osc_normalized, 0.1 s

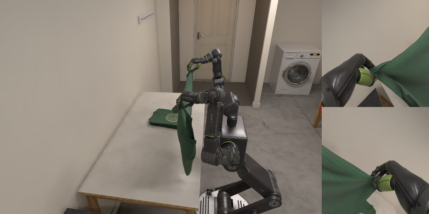R 319 -281 619, 49 10 -87, 85 16 50, 0, tips 17 50 120, 27 59 126, 4 56 124, -12 52 122, -28 54 109. L 315 260 620, 46 -17 -87, -81 32 -49, 0, tips 15 -43 122, 16 -59 125, 4 -56 125, -13 -52 122, -27 -53 109. Base. Camera 186 1280 1201, 21 -85 -49, -98 -20 -6

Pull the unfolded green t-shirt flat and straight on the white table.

[0.004, -0.009, -0.007, 0.000, 0.000, 0.000, 1.00, 0.000, 0.000, 0.000, 0.000, 0.000, 0.000, 0.000, 0.000, 0.000, 0.000, 0.000, 0.000, 0.000, 0.000, 0.000, -0.001, 0.007, 0.001, 0.001, 0.006, -0.079, 1.00, 0.000, 0.000, 0.000, 0.000, 0.000, 0.000, 0.000, 0.000, 0.000, 0.000, 0.000, 0.000, 0.000, 0.000, 0.000, 0.000, 0.000, 0.000]
